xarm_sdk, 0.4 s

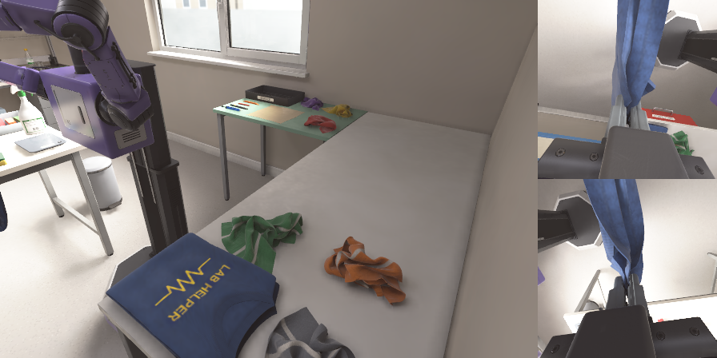R 424 -106 1189, 0 0 -100, 100 0 0, 9. L 424 107 1189, 0 0 -100, -100 0 0, 9. Base. Camera 552 1074 1416, -71 -49 -50, -57 82 0
right.set_servo_cartesian([424.1, -106.3, 1188.5, -179.8, -0.3, 90.1])
right.set_gripper_position(79)
left.set_servo_cartesian([424.2, 107.3, 1189.0, 179.8, 0.2, -90.0])
left.set_gripper_position(84)
base.move(0.0, 0.0, 0.0)

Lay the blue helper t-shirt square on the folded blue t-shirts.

right.set_servo_cartesian([421.5, -106.5, 1189.7, -180.0, -0.2, 89.9])
right.set_gripper_position(48)
left.set_servo_cartesian([421.9, 107.2, 1190.2, 180.0, 0.2, -90.2])
left.set_gripper_position(51)
base.move(10.4, 0.0, 0.4)
